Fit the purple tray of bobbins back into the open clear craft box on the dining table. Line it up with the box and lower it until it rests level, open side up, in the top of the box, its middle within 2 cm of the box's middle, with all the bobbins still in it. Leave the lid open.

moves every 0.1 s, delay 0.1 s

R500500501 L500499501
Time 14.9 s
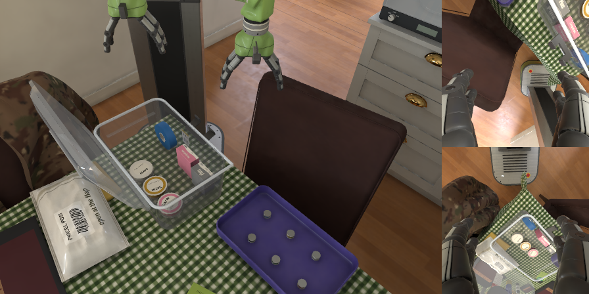C549 R441638464500600500600500497126t518426647i518574647m482574647r482426647e397603522 L519650441500600500400500503126t518574647i518426647m482426647r482574647e497606512

R499500501 L500499498500503500500
R497500502499499500500 L500499493500507499500
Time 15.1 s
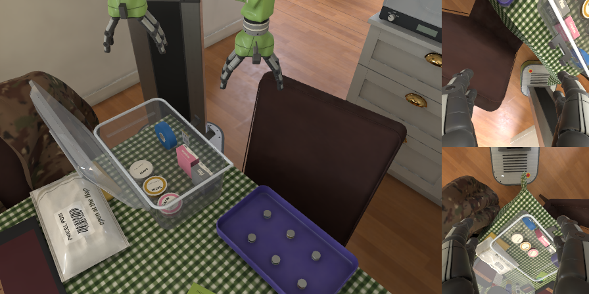C549 R441638465500600500600500497126t518426647i518574647m482574647r482426647e398603522 L519650440500600500400500505126t518574647i518426647m482426647r482574647e497606511

R495501502498497500500 L501498485501514498500
R493503502498496499500 L502497477501521497500
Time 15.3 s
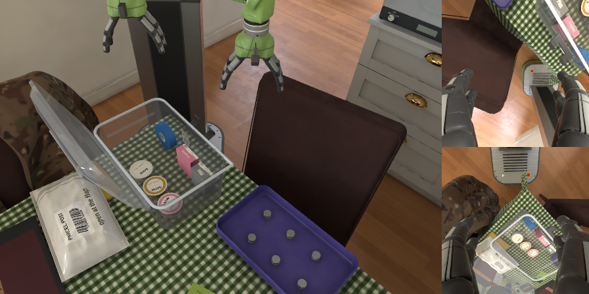C549 R440639465500600499600500499126t518426647i518574647m482574647r482426647e397604523 L519650437501600501401501514126t518574647i518426647m482426647r482574647e497606508

R492504501498496499500 L503496470501526496500
R490504501497495500500 L503496465501530495500
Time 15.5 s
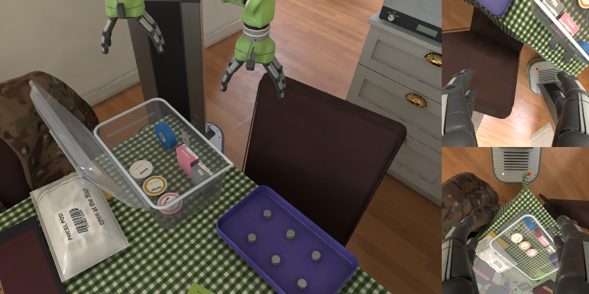C549 R438640465501600497600499502126t518426647i518574647m482574647r482426647e396606524 L520649431504600501405504532126t518574647i518426647m482426647r482574647e499606502

R489504502497493500500 L502496463501532495500
R487505504496492499500 L503496464501533495500
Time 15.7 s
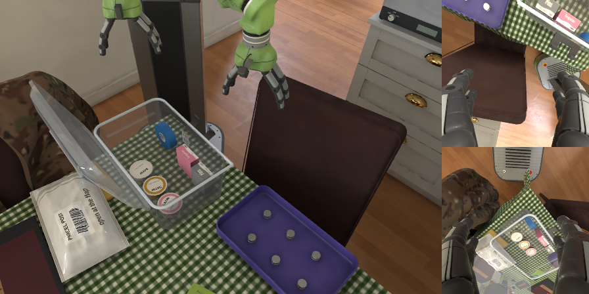C549 R436640465501600495600499507126t518426647i518574647m482574647r482426647e394607526 L521649423508600502416506553126t518574647i518426647m482426647r482574647e500606494

R486506504495492499500 L503495465501533495500
R486506505495492499500 L503495465500532496500
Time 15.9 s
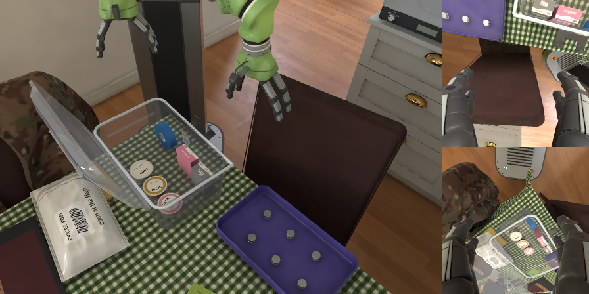C549 R433642465503600492599498513126t518426647i518574647m482574647r482426647e392610529 L522648415512599501431507572126t518574647i518426647m482426647r482574647e500606487

R487506505496491499500 L503496464500532496500
R488506505496491499500 L503496464500533495500
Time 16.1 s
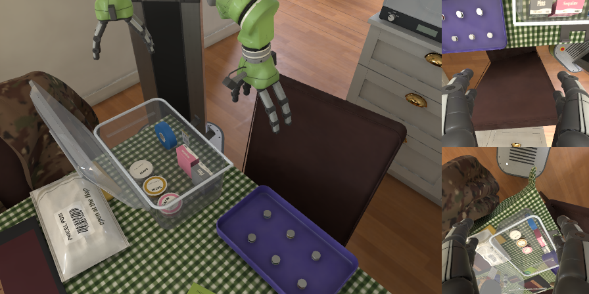C549 R431643466504599489598498520126t518426647i518574647m482574647r482426647e390612533 L523647407514599499450508586126t518574647i518426647m482426647r482574647e501606481

R489506506496491500500 L504495464500533495500
R490505506495492500500 L504495464501533495500
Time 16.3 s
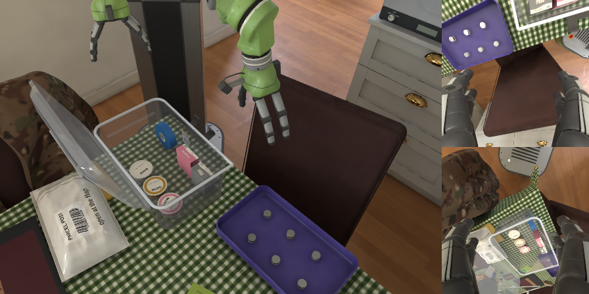C549 R428644467506599486596498526126t518426647i518574647m482574647r482426647e388613536 L524646399517599496473509596126t518574647i518426647m482426647r482574647e501605475

R490505506495492499500 L503496465501532495500
R491505506496492499500 L503496465500532495500
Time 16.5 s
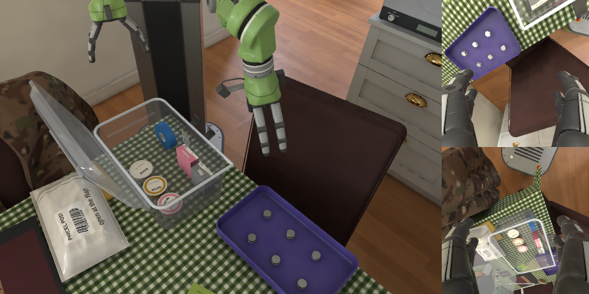C549 R426646468508598482594499534126t518426647i518574647m482574647r482426647e386615540 L525646389519598493502507600126t518574647i518426647m482426647r482574647e501604469

R493504506497493499500 L504496465500533495500
R494503506497494500500 L504496464500533495500
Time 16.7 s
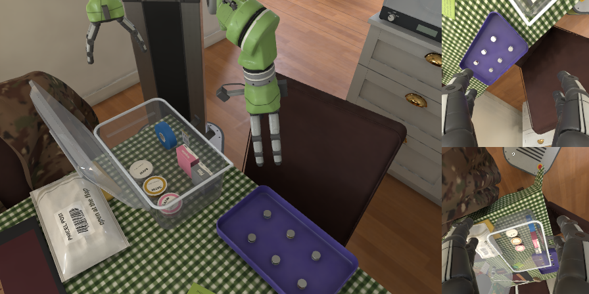C549 R425646469509598481593499537126t518426647i518574647m482574647r482426647e385615543 L526645383520597490521506598126t518574647i518426647m482426647r482574647e502602464

R495503506497495500500 L504496466500532496500
R496502505498496499500 L504496468500530496500
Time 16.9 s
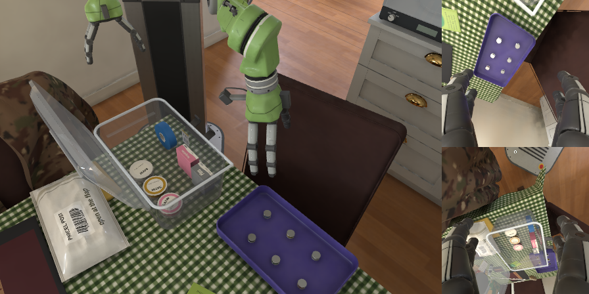C549 R424647470510597479591500541126t518426647i518574647m482574647r482426647e384616545 L526644375520597486543504590126t518574647i518426647m482426647r482574647e503599459

R496502504498497499500 L504496472500525496500
R497501504498497500500 L503497477500521497500
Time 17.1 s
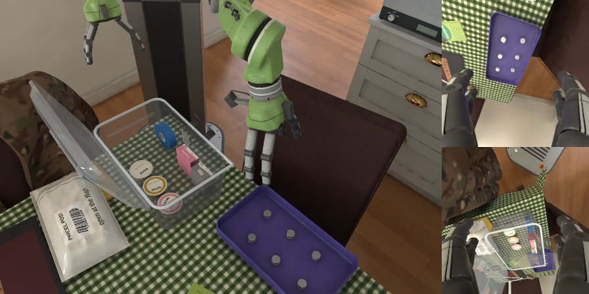C549 R423647470511597478590499543126t518426647i518574647m482574647r482426647e383616548 L527644369520597484560501580126t518574647i518426647m482426647r482574647e503595455

R498501504499497500500 L502498484499516498500
R499500503499498500500e500499501 L501499490499511498500e502499494
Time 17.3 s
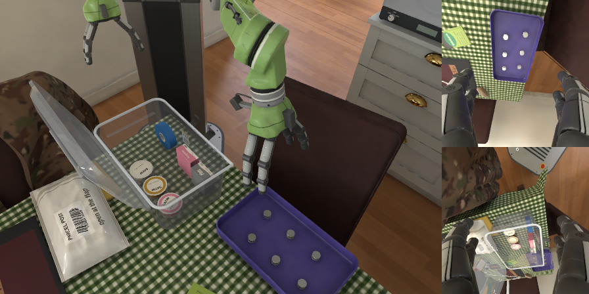C549 R423648471512597477589500545126t518426647i518574647m482574647r482426647e382616549 L528643365519596481569500572126t518574647i518426647m482426647r482574647e504592453

R499500502 L501499495499506499500
hold
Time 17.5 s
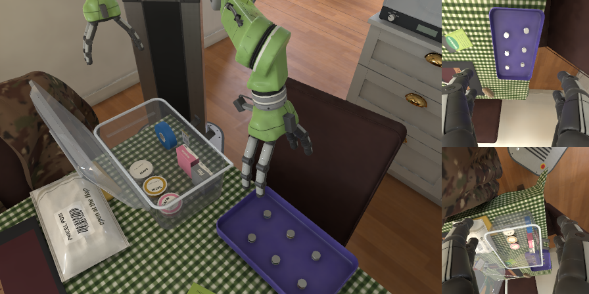C549 R423648471512597477589500546126t518426647i518574647m482574647r482426647e382616549 L528643363519596480573500568126t518574647i518426647m482426647r482574647e504593452

hold
hold
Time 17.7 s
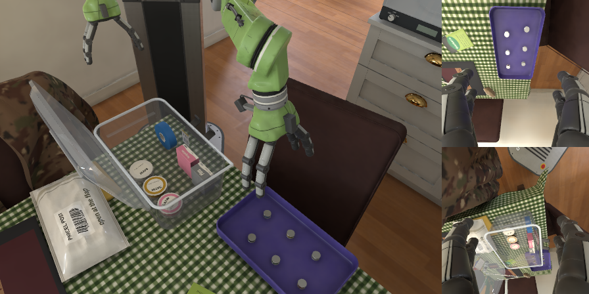C549 R423648471512597477589500546126t518426647i518574647m482574647r482426647e382616549 L528643363519596480573500568126t518574647i518426647m482426647r482574647e504593452

hold
R499500501
R499500502 L499499502
hold
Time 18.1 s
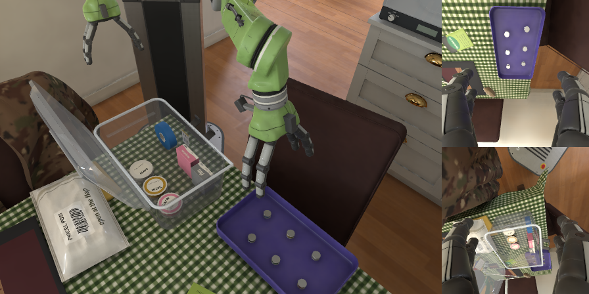C549 R423648471512597477589500546126t518426647i518574647m482574647r482426647e382616549 L528643363519596480573500568126t518574647i518426647m482426647r482574647e504593452

L499498502
hold
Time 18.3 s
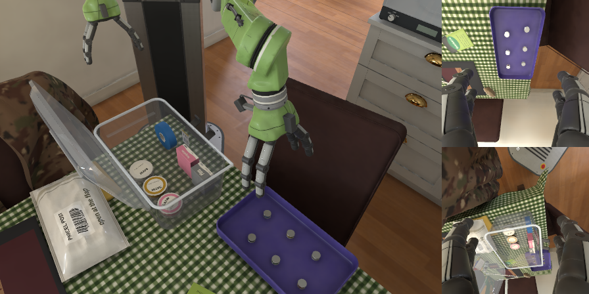C549 R423648471512597477589500546126t518426647i518574647m482574647r482426647e382616549 L528643363519596480573500568126t518574647i518426647m482426647r482574647e504593452

hold
hold
R500501501 L500501501
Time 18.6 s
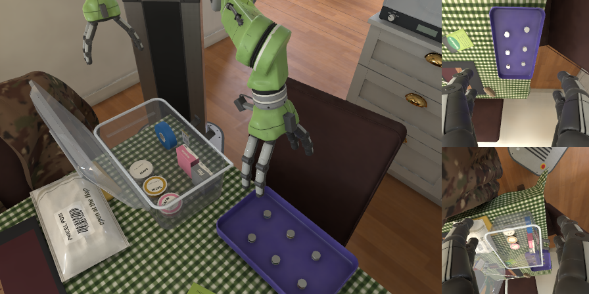C549 R423648471512597477589500546126t518426647i518574647m482574647r482426647e382616549 L528643363519596480573500568126t518574647i518426647m482426647r482574647e504593452

R500505501e501506499 L500505502e500505499
R500511501e501512499 L500511502e500511499
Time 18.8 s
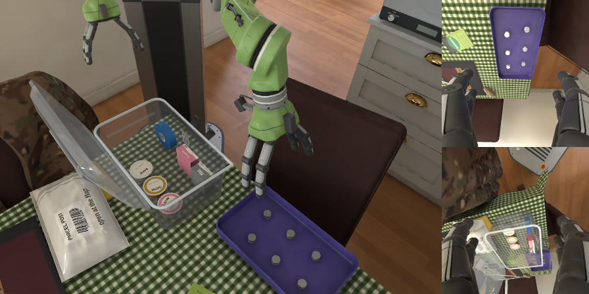C549 R423649471512597477589500546126t518426647i518574647m482574647r482426647e382616549 L528644363519596480573500568126t518574647i518426647m482426647r482574647e504594452

R499517501e501518500 L499517501e500517499
R499522501e501521500 L499521501e500520499
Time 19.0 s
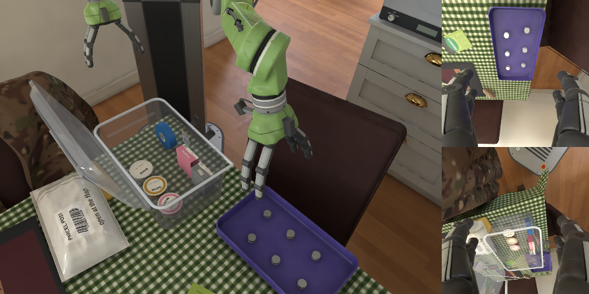C549 R423652471512597477589500546126t518426647i518574647m482574647r482426647e382620549 L528648363519596480573500568126t518574647i518426647m482426647r482574647e504597452

R500527501e500524501 L499526501e500522499
R500525501e500524500 L500525501e500522499
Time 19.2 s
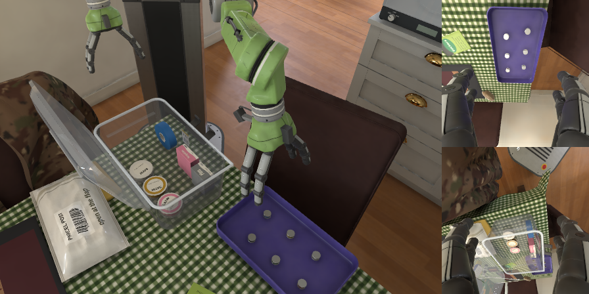C549 R423658471512597477589500546126t518426647i518574647m482574647r482426647e382625550 L528653363519596480573500568126t518574647i518426647m482426647r482574647e504602452

R500523501e500523500 L500523501e500522499
R500521501e501522500 L500520501e500522499
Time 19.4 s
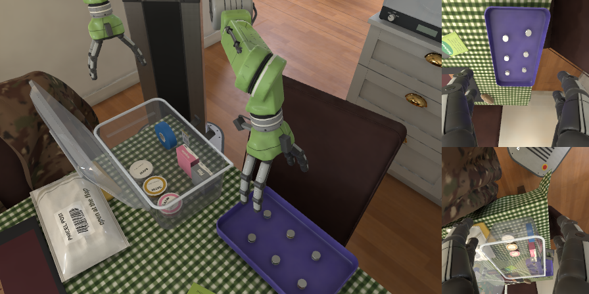C549 R423663471512597477589500546126t518426647i518574647m482574647r482426647e382630550 L528659363519596480573500568126t518574647i518426647m482426647r482574647e504607452

R500522502e501523500 L500520502e500522499
R499521501e501523500 L500520501e500521499
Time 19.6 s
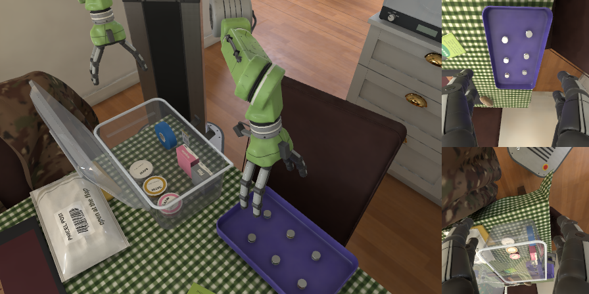C549 R423668471512597477589500546126t518426647i518574647m482574647r482426647e382635550 L528663363519596480573500568126t518574647i518426647m482426647r482574647e504612452

R499521501e501522499 L500521501e500521499
R500522501e501522499 L499521501e500521499
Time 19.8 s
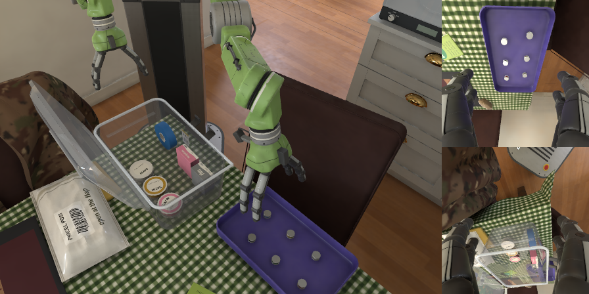C549 R422673471512597477589500546126t518426647i518574647m482574647r482426647e382639550 L528668363519596480573500568126t518574647i518426647m482426647r482574647e504617452

R500522501e501522499 L499521502e500521499
R500520501e501521499 L500520501e500520499
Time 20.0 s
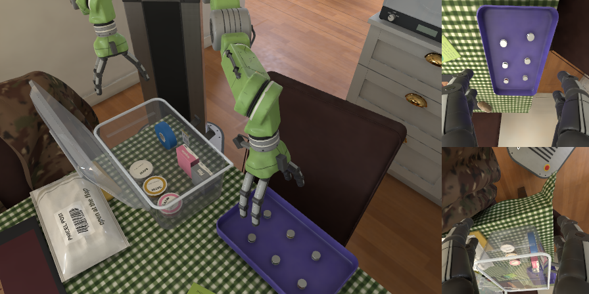C549 R423678471512597477589500546126t518426647i518574647m482574647r482426647e382644550 L528673364519596480573500568126t518574647i518426647m482426647r482574647e504621452

R500519501e501521500 L500519501e500520499
R500521501e501521500 L500519501e500520499
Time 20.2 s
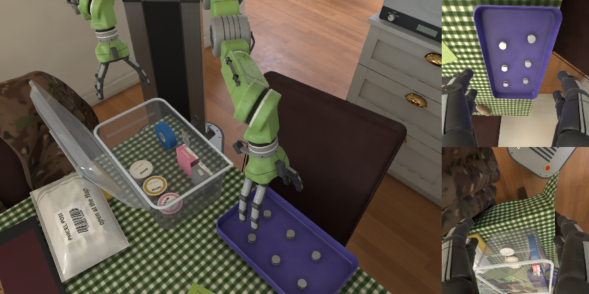C549 R423682471512597477589500546126t518426647i518574647m482574647r482426647e382648550 L528677363519596480573500568126t518574647i518426647m482426647r482574647e504626452

R500521501e501521500 L499519501e500520499
R499520501e501521500 L500519501e500520499
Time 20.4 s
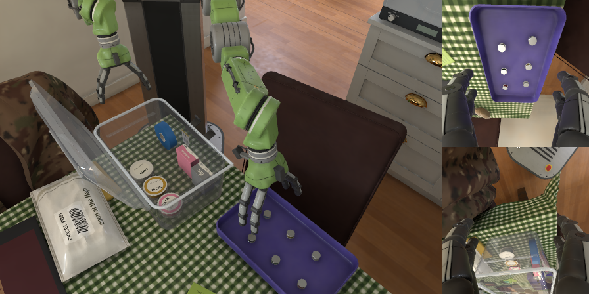C549 R423687471512597477589500546126t518426647i518574647m482574647r482426647e382653550 L528682363519596480573500568126t518574647i518426647m482426647r482574647e504630452

R499520501e501521500 L500520501e500520499
R500518501e501520499 L500518501e500520499
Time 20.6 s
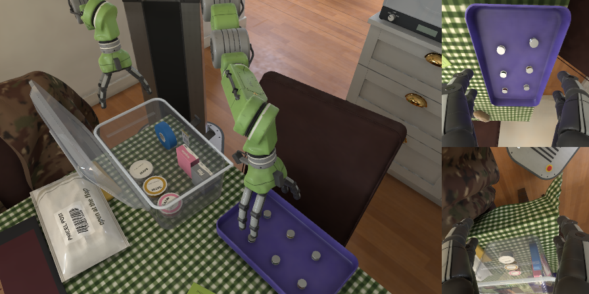C549 R422691471512597477589500546126t518426647i518574647m482574647r482426647e382657550 L528686363519596480573500568126t518574647i518426647m482426647r482574647e504635452

R500514501e501519498 L499513501e500518499
R500507501e501512498 L499506501e500511499
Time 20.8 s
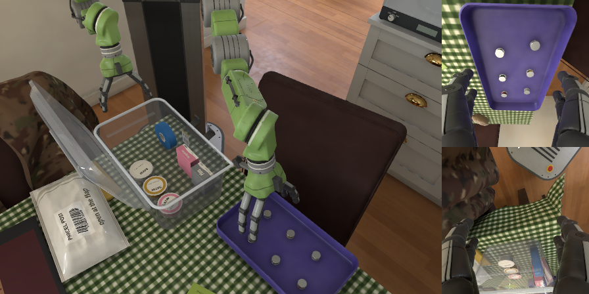C549 R423694471512597477589500546126t518426647i518574647m482574647r482426647e382661550 L528689363519596480573500568126t518574647i518426647m482426647r482574647e504639452

hold
hold
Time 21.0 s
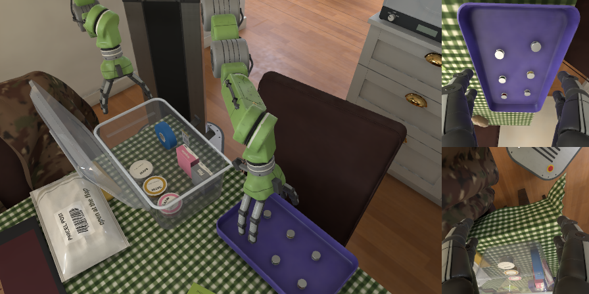C549 R423694471512597477589500546126t518426647i518574647m482574647r482426647e382662549 L528689363519596480573500568126t518574647i518426647m482426647r482574647e504640452

L500500502
hold
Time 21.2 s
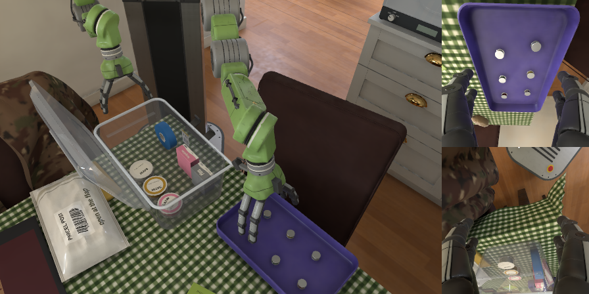C549 R423694471512597477589500546126t518426647i518574647m482574647r482426647e382662549 L528689363519596480573500568126t518574647i518426647m482426647r482574647e504640452

hold
L500506501
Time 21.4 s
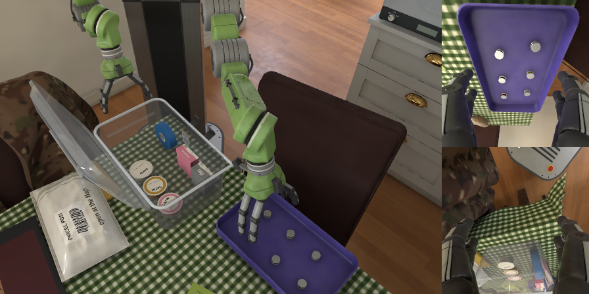C549 R423694471512597477589500546126t518426647i518574647m482574647r482426647e382662549 L528690364519596480573500568126t518574647i518426647m482426647r482574647e504640452

L501513501
L502521501
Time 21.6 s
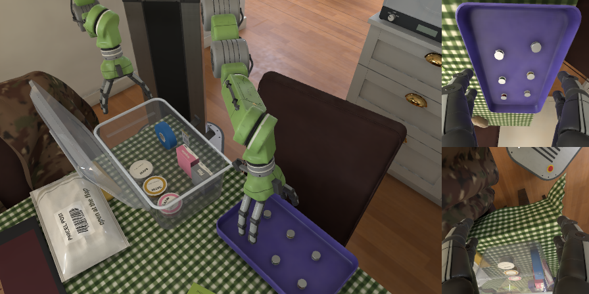C549 R423694471512597477589500546126t518426647i518574647m482574647r482426647e382662549 L528693363519596480573500568126t518574647i518426647m482426647r482574647e504641452

L502525501500499500500
L500525501
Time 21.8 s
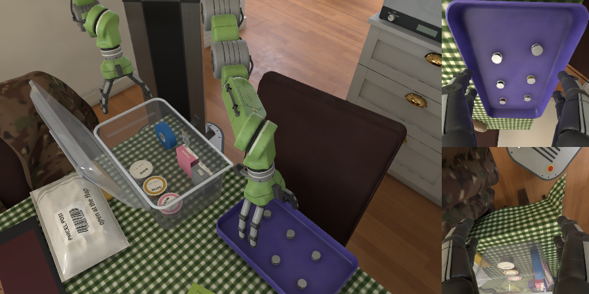C549 R423694471512597477589500546126t518426647i518574647m482574647r482426647e382662549 L529698364519596480573500569126t518574647i518426647m482426647r482574647e505642452

L500522501
L499518501
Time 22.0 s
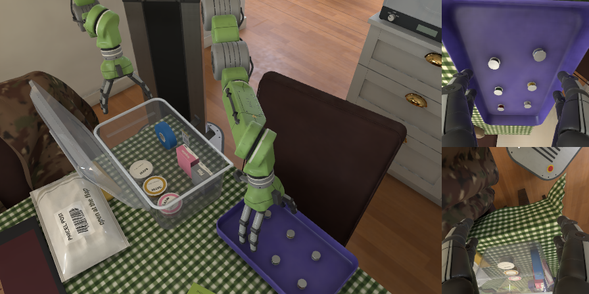C549 R423694471512597477589500546126t518426647i518574647m482574647r482426647e382662549 L529703363519596480572500569126t518574647i518426647m482426647r482574647e505642452

L500514501
L500509501
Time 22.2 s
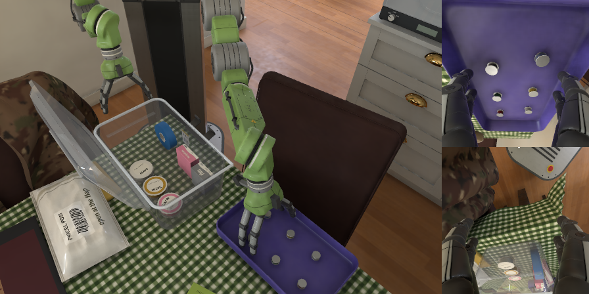C549 R423694471512597477589500546126t518426647i518574647m482574647r482426647e382662549 L529706363519596480572500569126t518574647i518426647m482426647r482574647e505643452

L500506501
L499502501
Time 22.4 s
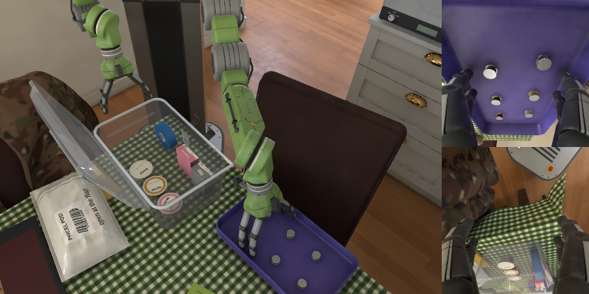C549 R423694471512597477589500546126t518426647i518574647m482574647r482426647e382662549 L529708363519596480572500569126t518574647i518426647m482426647r482574647e505643452

L499500501
hold
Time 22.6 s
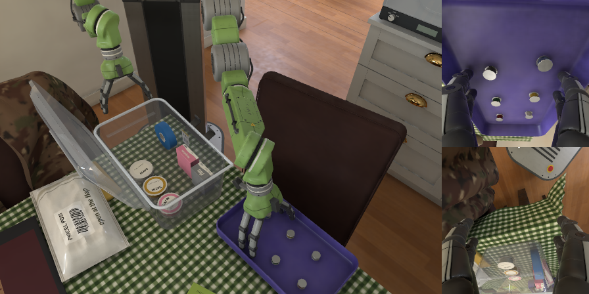C549 R423694471512597477589500546126t518426647i518574647m482574647r482426647e382662549 L529708363519596480572500569126t518574647i518426647m482426647r482574647e505643452

hold
Lt500502499i500498499m500498499r500502499
Lt500509496i500491496m500491496r500509496
Lt500518488i500481489m500481489r500519489
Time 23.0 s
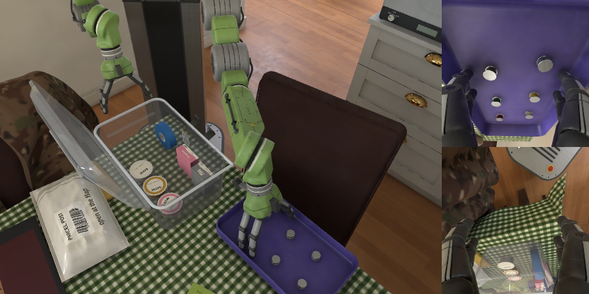C549 R423694471512597477589500546126t518426647i518574647m482574647r482426647e382662549 L529708363519596480572500569126t518579644i518422645m482422645r482578645e505643452

Lt500523483i500476484m500476484r500524484
Lt500520484i500479485m500479485r500521485
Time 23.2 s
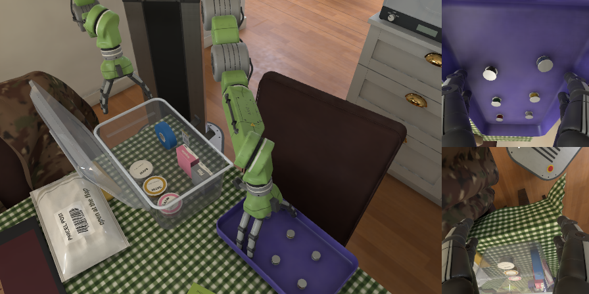C549 R423694471512597477589500546126t518426647i518574647m482574647r482426647e382662549 L529708363519596480572500569126t518585639i518416641m482416641r482585641e505643452

hold
Lt500517488i500479486m500479486r500519487
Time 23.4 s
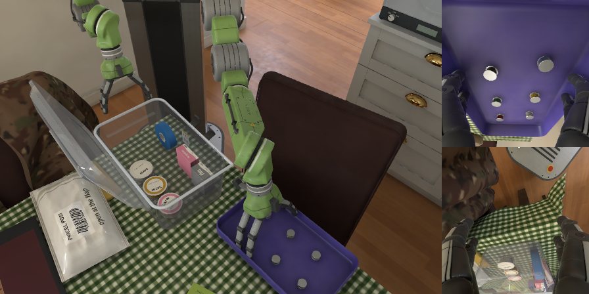C549 R423694471512597477589500546126t518426647i518574647m482574647r482426647e382662549 L529708363519596480572500569126t518586638i518417642m482417642r482586640e505643452

Lt500520485i500475482m500476482r500522484
Lt500522483i500472479m500472479r500524481
Lt500525480i500469475m500469475r500527478
Lt500527477i500466470m500466471r500530474
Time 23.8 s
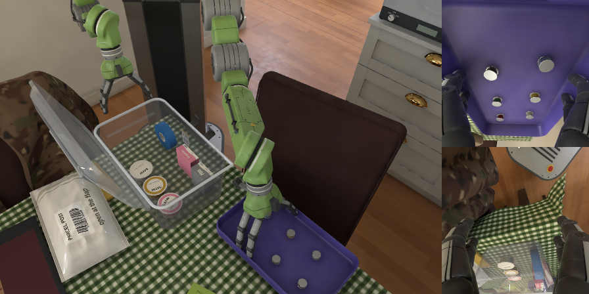C549 R423694471512597477589500546126t518426647i518574647m482574647r482426647e382662549 L529708363519596480572501569126t518586637i518417642m482417642r482585640e505643452

Lt500530474i500464466m500464467r500532471
L500498502t500532472i500461462m500461463r500534467
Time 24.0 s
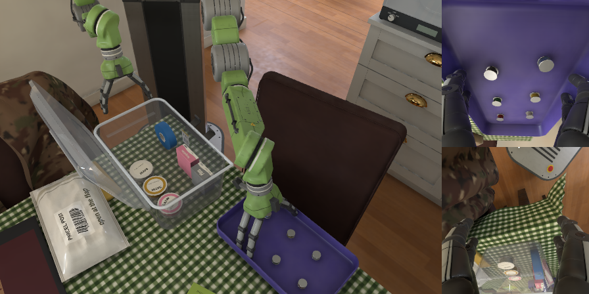C549 R423694471512597477589500546126t518426647i518574647m482574647r482426647e382662549 L529708363519596479572501569126t518586636i518418643m482417643r482586641e505643452

L500494502t500533469i500458456m500459458r500536463
L500488501t500535467i500455452m500456453r500538459
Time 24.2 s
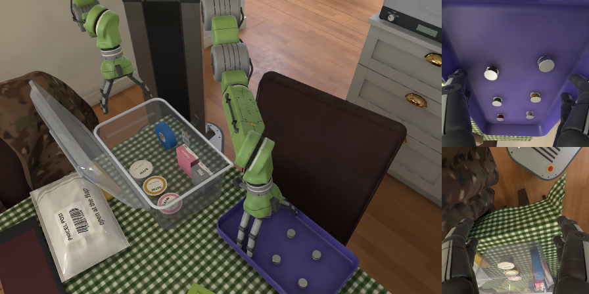C549 R423694471512597477589500546126t518426647i518574647m482574647r482426647e382662549 L529707364519596480572500569126t518587636i518418644m482418643r482586641e505644453

L500479500t500535466m500454450r500540455
L499473501t500536465i500455452m500454449
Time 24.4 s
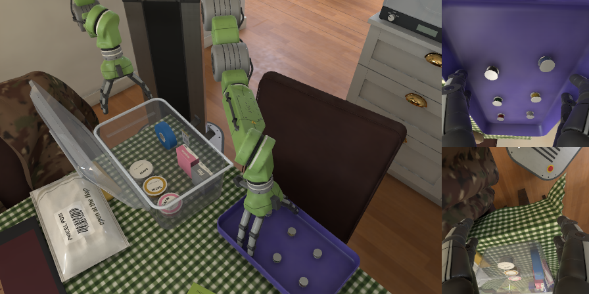C549 R423694471512597477589500546126t518426647i518574647m482574647r482426647e382662549 L529702363519596480572500569126t518587635i518419643m482418643r482587641e505643452

L499469501t500536463i500455452
L499470501t500536463i500454451m500453448r500539456
